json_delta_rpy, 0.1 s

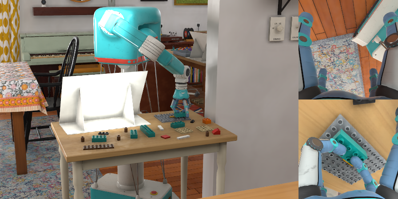R 369 -151 777, 0 -1 -100, -74 -67 1, 15, tips 0 -14 111, 86 0 116, 0 15 112, -89 0 114. L -131 349 477, 7 -3 -100, 97 -22 8, 126, tips 0 73 123, 73 0 123, 0 -73 123, -73 0 123. Base. Camera 1049 -2120 1339, -39 89 -23, 92 40 0

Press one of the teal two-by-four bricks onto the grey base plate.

{"right": {"position": {"x": -0.9, "y": 0.1, "z": -1.1}, "grip": 0.01}}
